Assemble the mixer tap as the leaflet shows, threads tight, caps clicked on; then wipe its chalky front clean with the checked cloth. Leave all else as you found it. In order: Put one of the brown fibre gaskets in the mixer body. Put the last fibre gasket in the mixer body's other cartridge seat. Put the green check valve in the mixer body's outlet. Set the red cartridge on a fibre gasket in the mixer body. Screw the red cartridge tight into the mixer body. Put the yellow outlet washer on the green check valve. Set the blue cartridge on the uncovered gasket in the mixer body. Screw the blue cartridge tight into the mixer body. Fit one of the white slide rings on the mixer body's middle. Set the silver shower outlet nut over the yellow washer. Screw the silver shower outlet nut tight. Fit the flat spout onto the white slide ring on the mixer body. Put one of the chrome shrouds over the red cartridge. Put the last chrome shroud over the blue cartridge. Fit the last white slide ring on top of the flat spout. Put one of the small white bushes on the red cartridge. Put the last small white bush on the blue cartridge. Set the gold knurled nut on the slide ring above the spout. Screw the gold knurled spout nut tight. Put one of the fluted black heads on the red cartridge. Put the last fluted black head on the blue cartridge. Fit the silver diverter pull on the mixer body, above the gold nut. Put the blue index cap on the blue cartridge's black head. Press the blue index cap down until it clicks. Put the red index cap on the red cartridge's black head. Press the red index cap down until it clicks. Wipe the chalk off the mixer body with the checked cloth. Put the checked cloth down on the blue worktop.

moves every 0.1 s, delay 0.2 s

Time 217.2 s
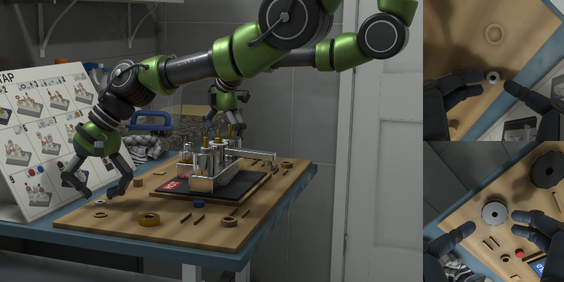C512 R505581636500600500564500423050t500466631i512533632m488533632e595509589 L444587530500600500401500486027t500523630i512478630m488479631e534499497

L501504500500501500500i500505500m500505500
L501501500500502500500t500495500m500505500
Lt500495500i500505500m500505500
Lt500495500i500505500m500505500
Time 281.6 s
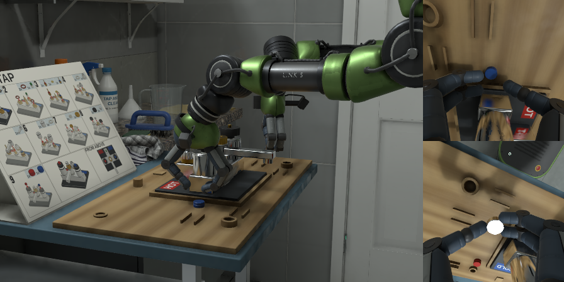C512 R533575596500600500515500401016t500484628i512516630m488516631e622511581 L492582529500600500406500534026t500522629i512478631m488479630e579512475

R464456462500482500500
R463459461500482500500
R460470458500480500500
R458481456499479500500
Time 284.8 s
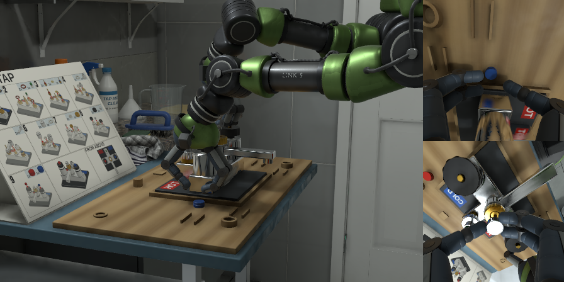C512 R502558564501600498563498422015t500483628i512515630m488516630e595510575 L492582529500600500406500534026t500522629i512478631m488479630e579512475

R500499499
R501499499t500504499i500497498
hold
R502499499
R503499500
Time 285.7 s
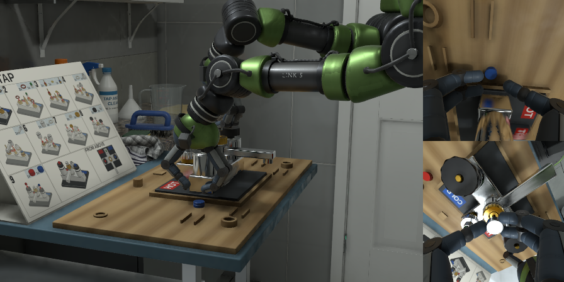C512 R502558564501600498563498422016t500483629i512515630m488516630e596510575 L492582529500600500406500534026t500522629i512478631m488479630e579512475

hold
R501501500
hold
R501501500t500503499i500498499
hold
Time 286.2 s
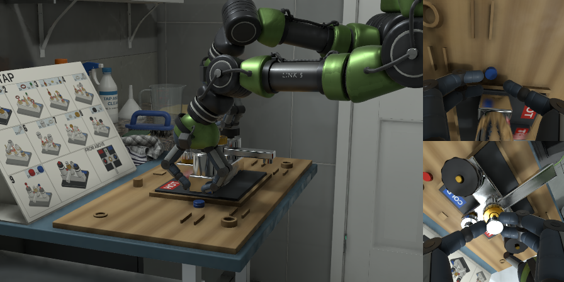C512 R502558564501600498563498422016t500483629i512516630m488516630e596510575 L492582529500600500406500534026t500522629i512478631m488479630e579512475

hold
Rt500504498
hold
Rm500496498
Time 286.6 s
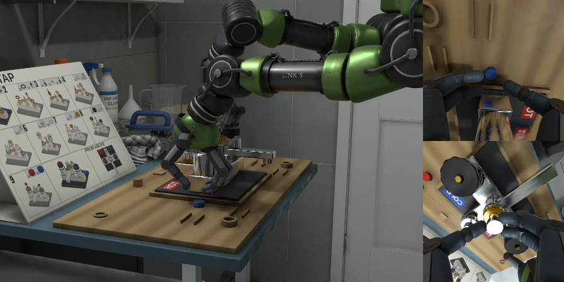C512 R502558564501600498563498422016t500483629i512515630m488516630e596510575 L492582529500600500406500534026t500522629i512478631m488479630e579512475

hold
R501500500t500508496i500495498m500493497
Rt500513492i500491495m500489494
R501502500t500514491i500489495m500488494
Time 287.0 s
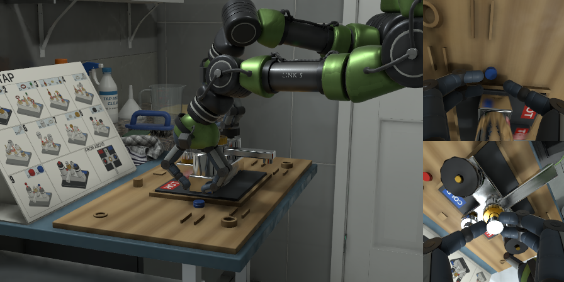C512 R502558564501600498563498422016t500483629i512515630m488516630e596510575 L492582529500600500406500534026t500522629i512478631m488479630e579512475

R501504500t500514491i500489494m500487493
R501505500t500513492
R501506500t500513493
R501507500i500489495m500487494
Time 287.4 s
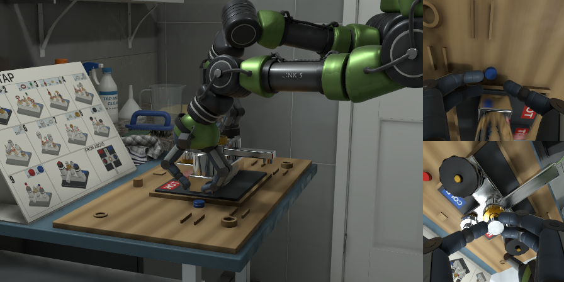C512 R502559564501600498563498422013t500485627i512515629m488516630e596510575 L492582529500600500406500534026t500522629i512478631m488479630e579512475

R502509500
R502510500
hold
R502507500
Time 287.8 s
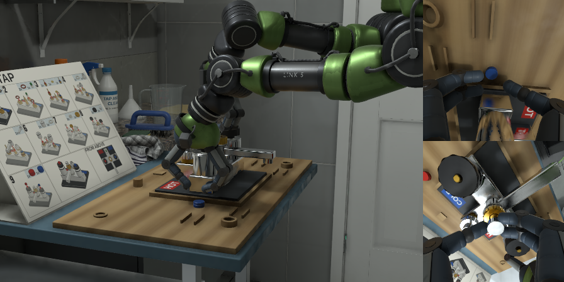C512 R502560564500600498563498422013t500485627i512514629m488516629e596510575 L492582529500600500406500534026t500522629i512478631m488479630e579512475

R502504500t500514492
R502501500
R502499500
R502497500
R502497499
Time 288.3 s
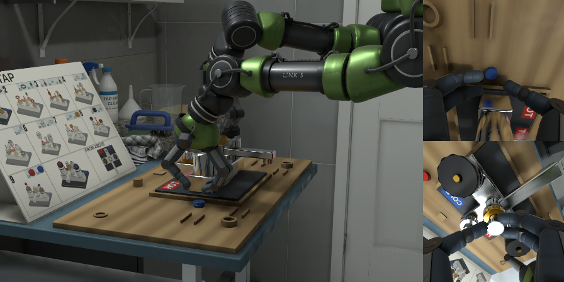C512 R502560564500600498563498422013t500485627i512514629m488516629e596510575 L492582529500600500406500534026t500522629i512478631m488479630e579512476

R502496499
Rt500512493i500491496m500489495
R502496500t500514492i500490495m500488495
Rt500515491i500489495m500487494
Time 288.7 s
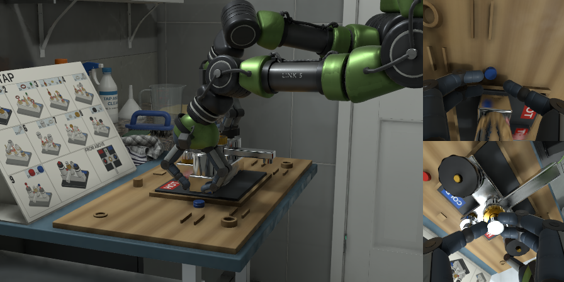C512 R502559564501600498563497422013t500485628i512514629m488515630e596510575 L492582529500600500406500534026t500522629i512478631m488479630e579512475

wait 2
Rt500508496i500494497m500493497 L503507500
R501496500500501500500t500500499i500500499m500499500 L504514500499500501500
Rt500499500i500502500m500501500 L504519500
R501495500t500498499i500503499m500503499 L503519500t500496501i500505500m500504501
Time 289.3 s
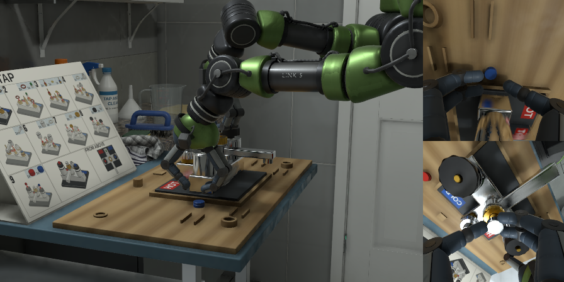C512 R502559564501600498563497422013t500484628i512514630m488515630e596510575 L492583529500600500406500534026t500522629i512478631m488479630e579512475

R501487501t500497499i500503499m500504499 L501515500
R502480505t500501499i500500499m500500499 L501510500t500495500i500505500m500505500
R503479521t500498500i500504500m500503500 Lt500495500i500505500m500506500
R504485539500501500500t500497501i500504501 Lt500495500i500505500m500506500
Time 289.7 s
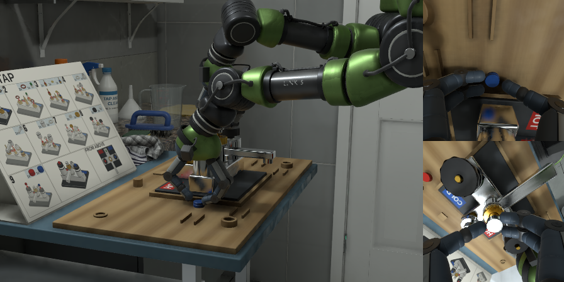C512 R502558564501600498562497422019t500481628i512517630m488518630e595510575 L492589529500600499406500534021t500520630i512481631m488481631e578512476

R505497556501501500500 Lt500499500i500502500m500505500
R506508565 Lt500498499i500502499m500501499
R507516570501501500500 L501501500t500496497i500503498m500502498
R506520570501501501500 L501499500t500495496i500504497m500503497
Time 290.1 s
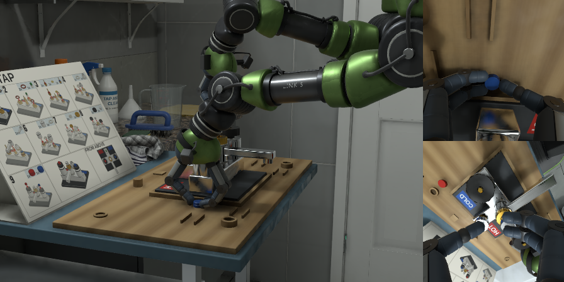C512 R503552574501600498562497421025t500479629i512521630m488521630e597510577 L492590529500600500406500534014t500516630i512484632m488485632e578512476

R507525568501502501500 L501492500t500495497
R507529566 L501481500t500495498i500505498m500504498
R507532565502502501500 L502465503
R506532564 L503453505500499500500
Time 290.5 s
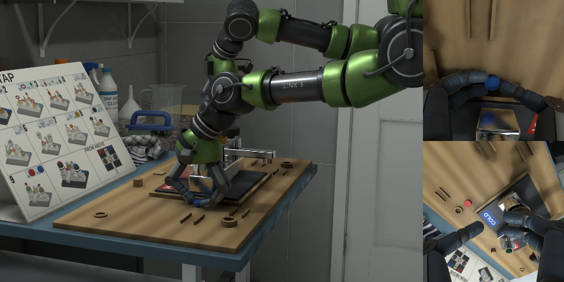C512 R504558596501600498561498421026t500478629i512521630m488521630e601511581 L492590529500600499406500534014t500515629i512484631m488485631e578512476

R506530559 L504442511500497500500
R505527552 L505437515500495500500i500506497m500505498
R504521540 L507436522500493500500t500495498
R503515529 L510440528500492500500
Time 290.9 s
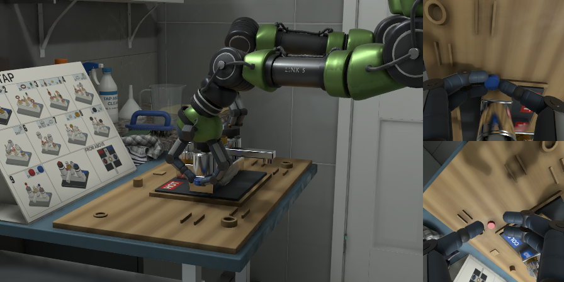C512 R506569616501600499560499420026t500478629i512521630m488521630e601511584 L493577531499600500406499533013t500515629i512484631m488485631e580512475

R502509517501501501500 L513452541500488499500
L517466552500485499500
L519477561500482499500
R501499500501500500500 L521485564500481500500
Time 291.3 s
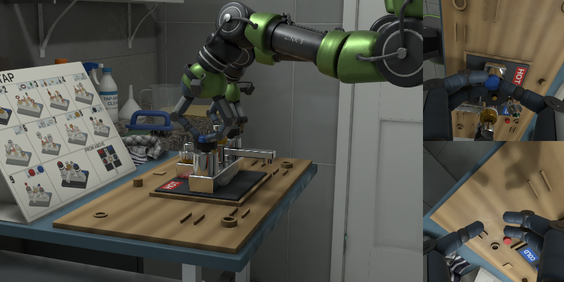C512 R507575628500600499559499420026t500478629i512521630m488521630e599510586 L495558539499600500403499525013t500515629i512484631m488485631e576512477

L521492566501481500500
L521498565501481500500
L519505559500483500500
L516508551500485500500
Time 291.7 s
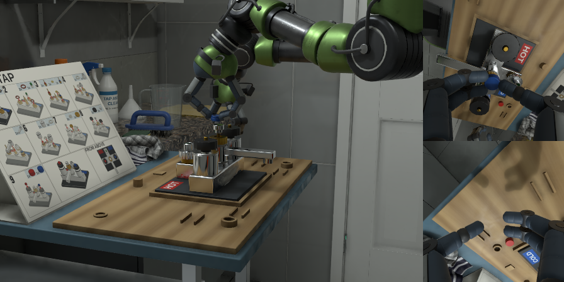C512 R507575628500600500559500419026t500478629i512521630m488521630e599510586 L501552559500600500400500505013t500515629i512484631m488485631e568511489

L513509539500489500500
L509507528501492500500
L506504516
hold
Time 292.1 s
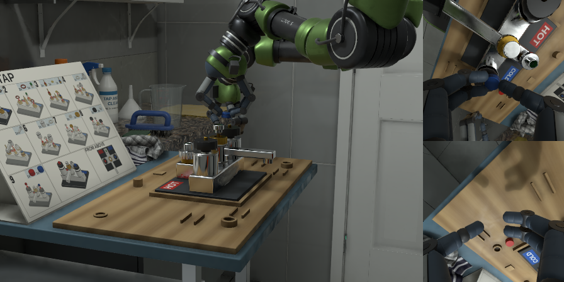C512 R507575629500600500559500419026t500478629i512521630m488521630e599510586 L507554577500600499401500487013t500515629i512484631m488485631e563507503

hold
hold
hold
hold
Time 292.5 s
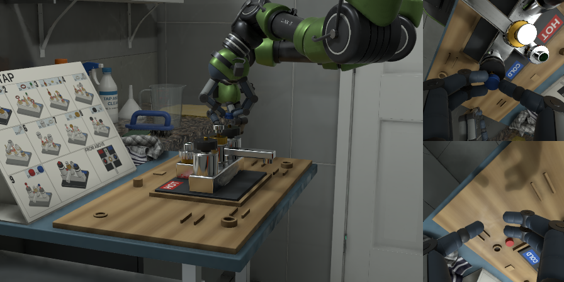C512 R507575628500600500559500419026t500478629i512521630m488521630e599510586 L508555581500600500401500483013t500515629i512484631m488485631e562506506

hold
R500499498 L501499498
hold
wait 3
L501504499500499499500
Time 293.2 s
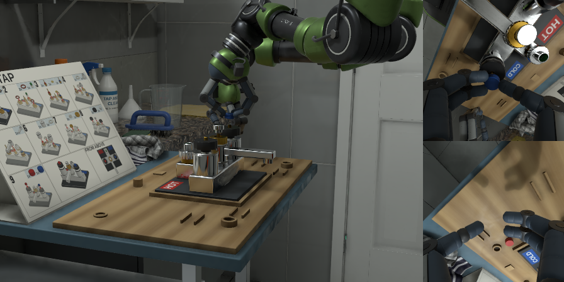C512 R507575628500600500559500419026t500478629i512521630m488521630e599510586 L508555581500600500401500483013t500515629i512484631m488485631e563506506

L501508499
L501510499500500498500
L501509499500500499500
L501508499
L501507499
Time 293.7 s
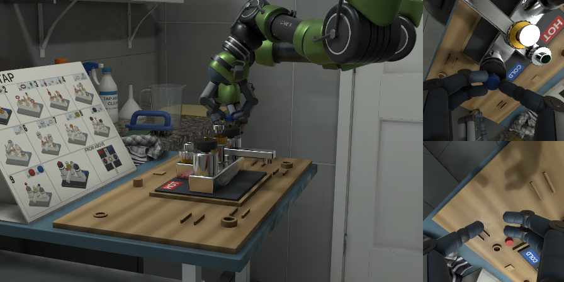C512 R507575628500600500559500419026t500478629i512521630m488521630e599510586 L508557581501600500402501483013t500515629i512484631m488485631e562506506

hold
hold
hold
hold
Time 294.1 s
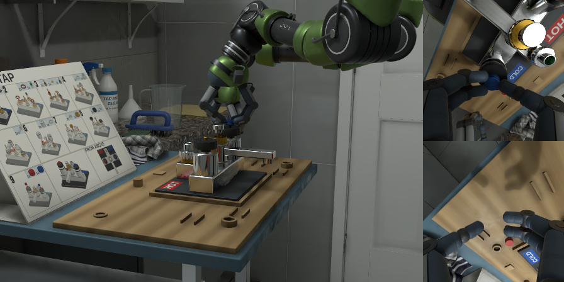C512 R507575628500600500559500419026t500478629i512521630m488521630e599510586 L508559581501600500402501483013t500515629i512484631m488485631e562506506

hold
L500500499i500507496m500505497
Lt500496499i500506497m500504498
L500500499500501500500t500499499i500502499m500501499
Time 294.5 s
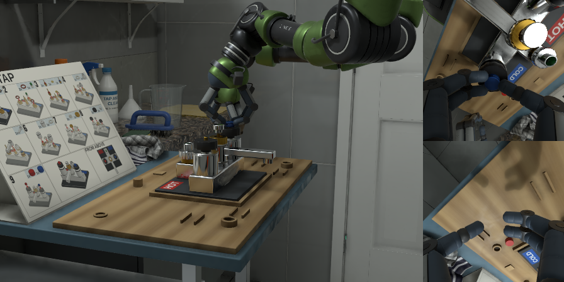C512 R507575628500600500559500419026t500478629i512521630m488521630e599510586 L508560581502600500402502483013t500515629i512484631m488485631e562506506

Lt500501500i500499500m500499500
Lt500502500i500498500m500498500
L501500499500501500500t500503500i500496500m500496500
L502497499
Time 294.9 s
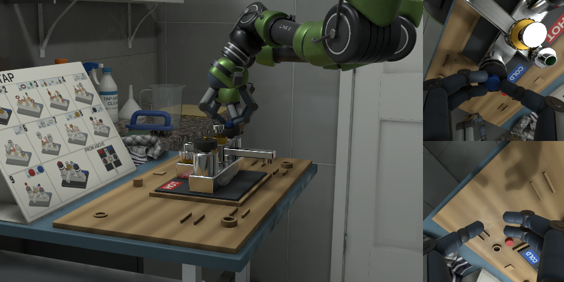C512 R507575628500600500559500419026t500478629i512521630m488521630e599510586 L508560581502600500401502483015t500517629i512484631m488485631e562506506

L502494499500500501500
L503491499t500501500
L503491499500499502500t500496500i500505499m500505499
L502493499t500495500
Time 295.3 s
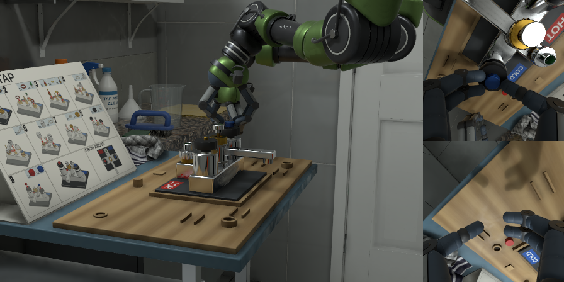C512 R507575628500600500559500419026t500478629i512521630m488521630e599510586 L508559581501600500401501484021t500519629i512480631m488481631e562506506

L501495499500500501500i500505500m500505500
Lt500495500i500505500m500505500
Lt500495500i500505500m500505500
L501501499t500495500i500505500m500505500
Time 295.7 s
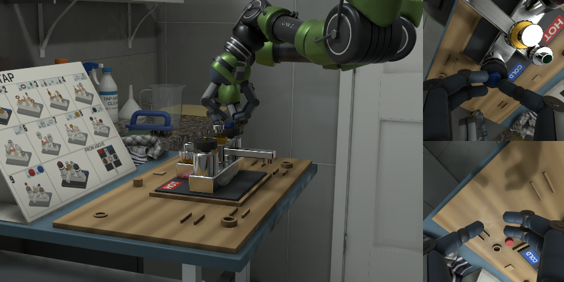C512 R507575628500600500559500419026t500478629i512521630m488521630e599510586 L509557581500600500401500483012t500515629i512485631m488486630e563506506

L501502499500499500500t500495500i500505500m500505500
L501506499t500495500i500505500m500505500
L500508499t500496500i500505500m500505500
L501510498t500499500i500501500m500501500
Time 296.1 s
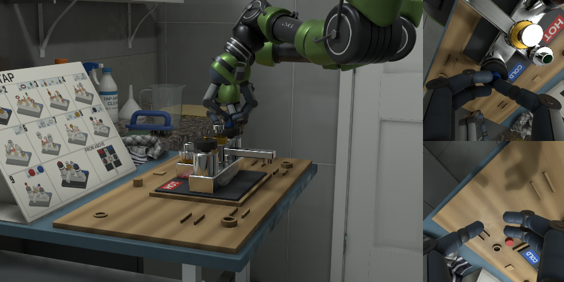C512 R507575628500600500559500419026t500478629i512521630m488521630e599510586 L509557581500600500401500483000t500508629i512491631m488492631e563506506

L502511498t500498499i500502499m500502499
L502511498t500496498i500504498m500504498
Lt500495498i500505498m500505498
L501506498
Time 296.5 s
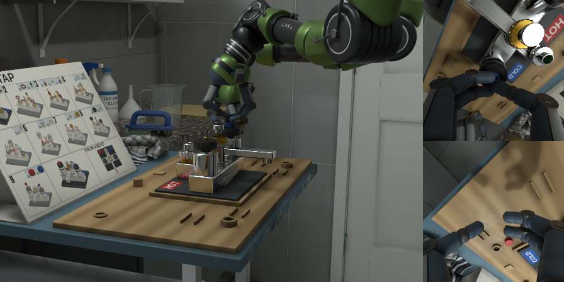C512 R507575628500600500559500419026t500478629i512521630m488521630e599510586 L508558581499600500402499483000t500505627i512494629m488495629e563506506

L501502498i500503499m500503499
L501498498t500502501i500498501m500498501
L501495498t500511503i500491502m500490502
L501494498t500516503i500486502m500487502
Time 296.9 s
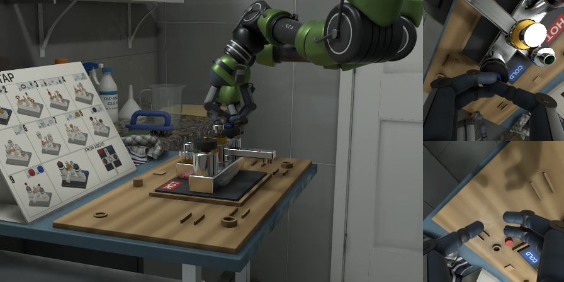C512 R507575628500600500559500419026t500478629i512521630m488521630e599510586 L509559581500600500401500483000t500503626i512495629m488496629e563506506

L501496498t500517502i500487501m500486501
L500502498t500511501
L499509498t500496500i500505500m500505500
L499509499501501500500t500496500i500505500m500505500
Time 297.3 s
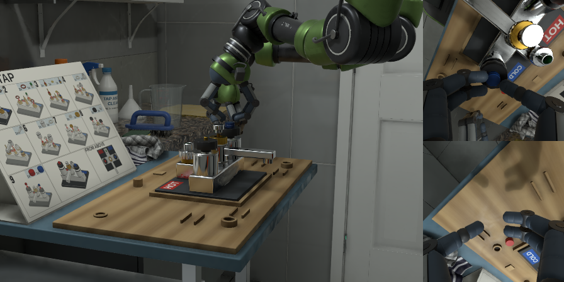C512 R507575628500600500559500419026t500478629i512521630m488521630e599510586 L509558581500600500401500483019t500519629i512483630m488483630e563506506

L499506499t500495500
Lt500500501i500501500m500501500
Lt500498499i500502499m500502499
L500501499t500495497i500504498m500504498
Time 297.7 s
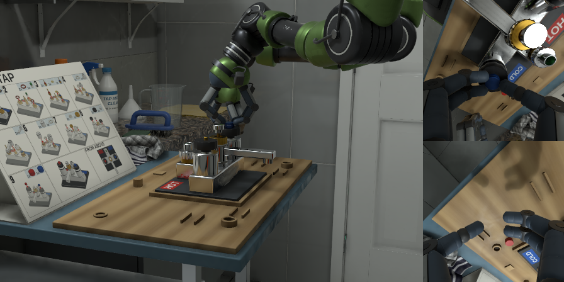C512 R507575628500600500559500419026t500478629i512521630m488521630e599510586 L508560581500600500401500484014t500516629i512485631m488485631e563506506

L500499499500499500500t500493496i500506497m500506497
L500498499t500494497
L500497499t500495498
hold
L500497499t500496498
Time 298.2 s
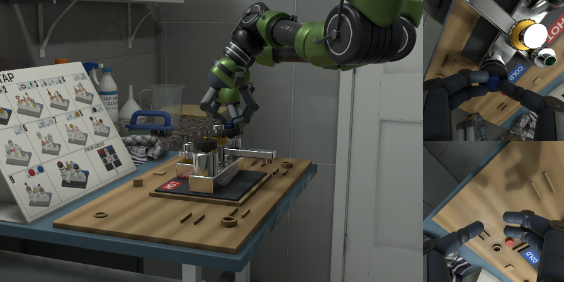C512 R507575628500600500559500419026t500478629i512521630m488521630e599510586 L508560581500600500401500483012t500515628i512485630m488485631e563506506

L500497499500500500500
R501499499
Lt500497499
Lm500507496
Lt500499499i500503498m500503498
L500498499500501500500t500501500i500500499m500501500
Lt500502500i500498500m500498500
L500498499t500503500i500497500m500497500
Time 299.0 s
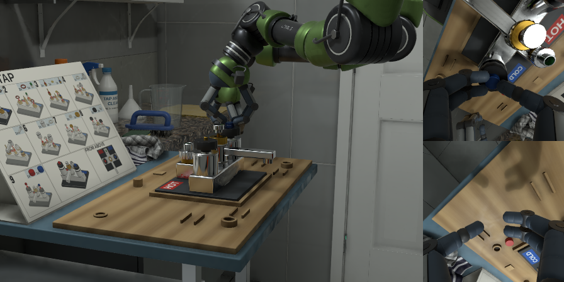C512 R507575628500600500559500419026t500478629i512521630m488521630e599510586 L508559581500600500401500483011t500513627i512486631m488485631e563506506

R497501495 L499495495t500504501i500496500m500496500
R492503488500498500500 L498491489t500505501i500495500m500495500
R483507476500497500500 L495485477500498500500t500505502
R474511464500495500500 L491482463500497500500t500504501m500498499
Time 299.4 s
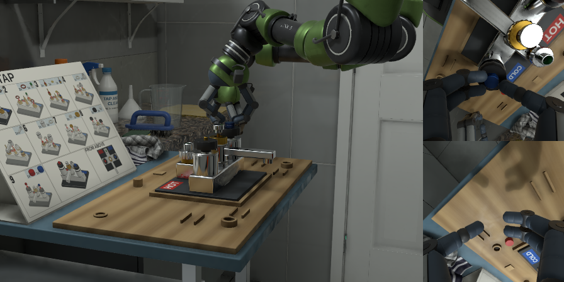C512 R506575628500600500559500419026t500478629i512521630m488521630e599510586 L508558581500600500401500484018t500517628i512482631m488482631e563506506

R468513457500494500500 L488481449500495500500t500503501
R467514455500494500500 L485481441500495500500
R471511461500494501500 L485482437500494500500
R479509470 L484483436500494500500
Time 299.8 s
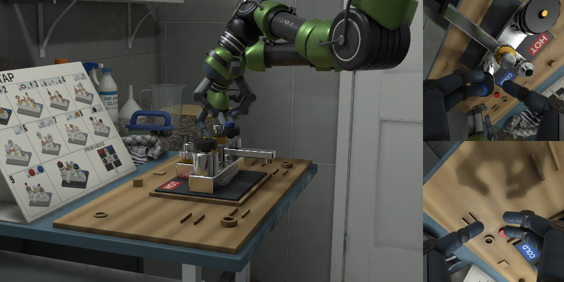C512 R498579617500600500563500423026t500478629i512521630m488521630e594509585 L505553569500600500402500480025t500521629i512479631m488479631e564508499

R487506480500497500500 L485484436499494500500
L485484436499494500500
L485484436499494500500
L484484436499494500500
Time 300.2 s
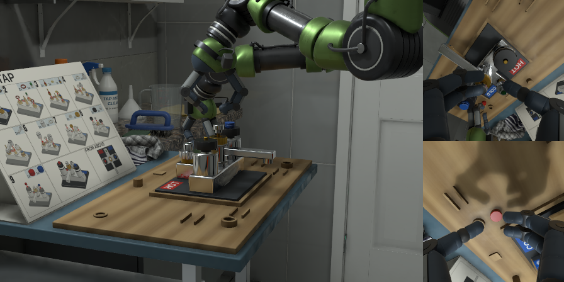C512 R491582608500600500567500426026t500478629i512521630m488521630e587508584 L499548549500600501403501474026t500522629i512479631m488479630e568511488

L484484435499494500500
L484484435499494501500
L484484436500494501500
L485484437499494501500
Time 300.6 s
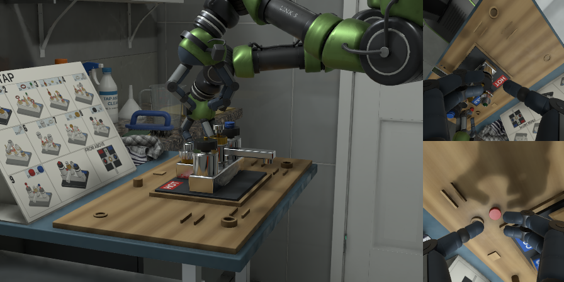C512 R491582607500600500567500426026t500478629i512521630m488521630e586508584 L494543528501600500405501468026t500522629i512479631m488479630e572512481

L485485441499494500500
L487487446499495500500
L490489456499496500500
L493491467499497501500
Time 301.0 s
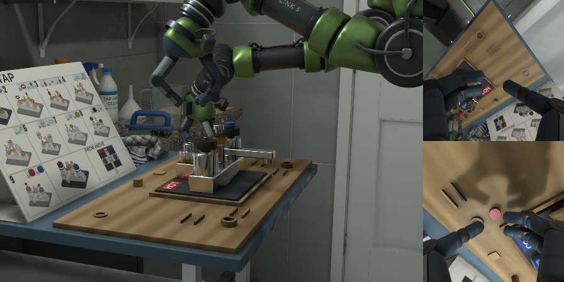C512 R491582607500600500567500426026t500478629i512521630m488521630e586508584 L489538508500600501408501461026t500522629i512479631m488479630e576512477

L496494479
hold
L500498496500499500500
hold
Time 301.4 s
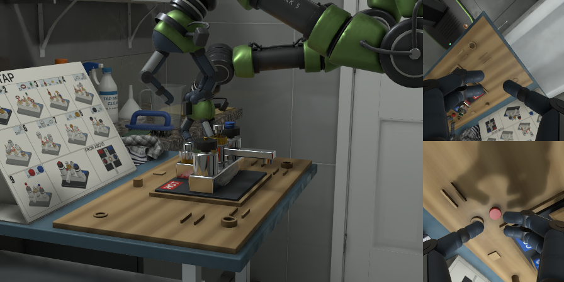C512 R491582607500600500567500426026t500478629i512521630m488521630e586508584 L486535498500600500409500458026t500522629i512479631m488479630e577512477

hold
hold
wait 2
L501499501
hold
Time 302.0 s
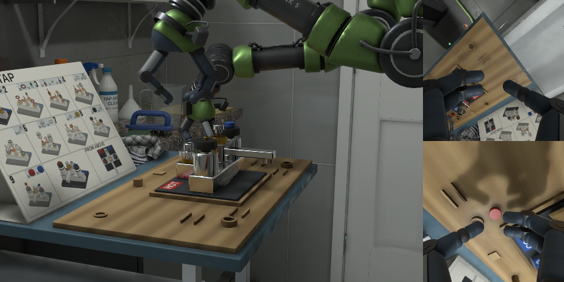C512 R491582607500600500567500426026t500478629i512521630m488521630e586508584 L486535497500600500409500458026t500522629i512479631m488479630e577512477

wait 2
R502507500
R503514501499500501500t500502499i500498499m500498499
R504519501t500499500i500500501m500500501
R503520501t500502500i500499500m500499500
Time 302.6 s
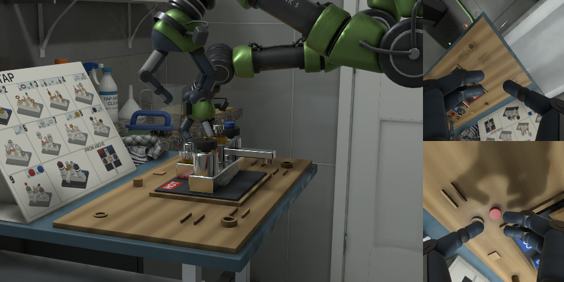C512 R491583607500600500567500426026t500478629i512521630m488521630e586508584 L486535498500600500409500458026t500522629i512479631m488479630e577512477

R502515500t500502501i500497500m500497500
R501510500t500504501i500495500m500495500
Rt500504501i500495500m500495500
Rt500505500i500495500m500495500
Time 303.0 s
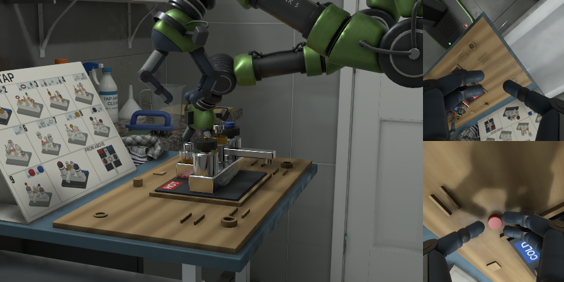C512 R491589608500600499567500426024t500479629i512520631m488520631e586507584 L486535498500600500409500458026t500522629i512479631m488479630e577512477

Rt500505500i500495500m500495500
R501498500t500500499i500495500m500500499
R502491499t500502499i500500499m500499499
R501481498t500504497i500499498m500497498
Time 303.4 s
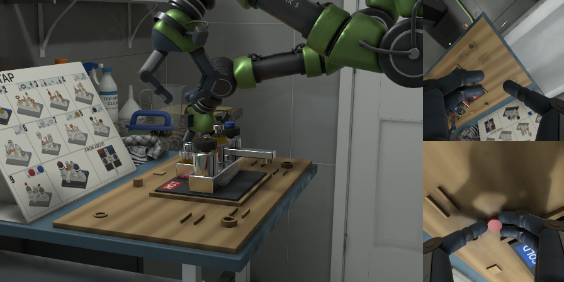C512 R491590608500600499567500426015t500483630i512515631m488516631e585507584 L486535498500600500409500458026t500522629i512479631m488479630e577512477

R501467492t500505497i500499498
R502455485i500498499
R503448475500501500500t500504499
R504446466t500504499i500497499m500496499
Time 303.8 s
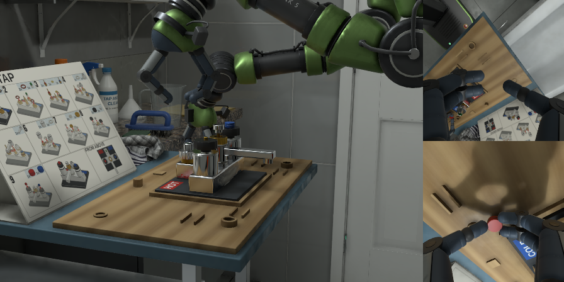C512 R491585607500600499567500426014t500484629i512515630m488516631e587508584 L486535498500600500409500458026t500522629i512479631m488479630e577512477

R503447458i500496498m500495498
R504450452t500505498
R504458445500501499500 L501500500
R504466440t500504498
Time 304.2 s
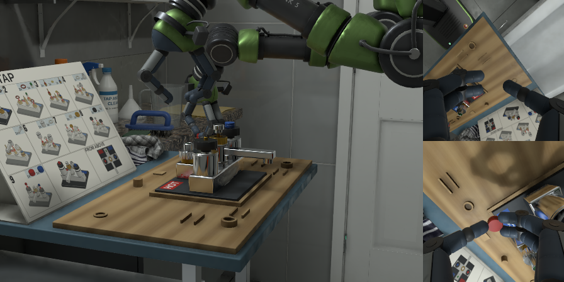C512 R492569598499600500566500425014t500485629i512515630m488516631e591509582 L486535498500600500409500458026t500522629i512479631m488479630e577512477

R504472436
R505476434
R505483433500501499500
R505492434
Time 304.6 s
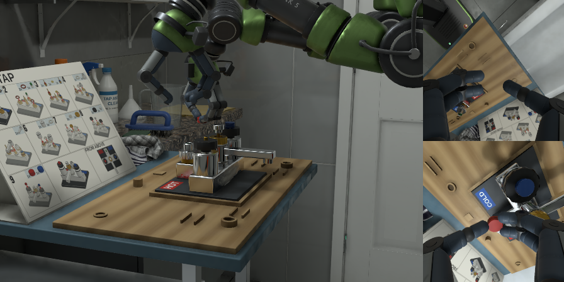C512 R493557579499600500566500425013t500485629i512515630m488516631e590509578 L486535498500600500409500458026t500522629i512479631m488479630e577512477

R505500439
R505506446
R504506458t500502499i500497498
R503506470
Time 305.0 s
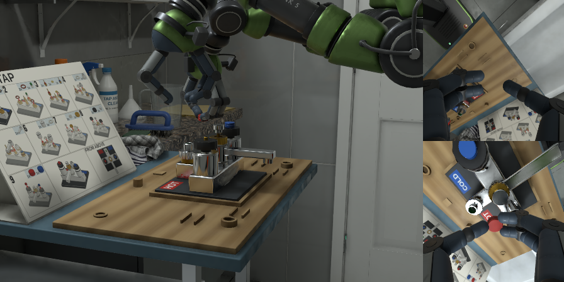C512 R494553558500600501565500424013t500485629i512515630m488516631e587507572 L486535498500600500409500458026t500522629i512479631m488479630e577512477

hold
R501501492i500497499m500496498
R501500498
hold
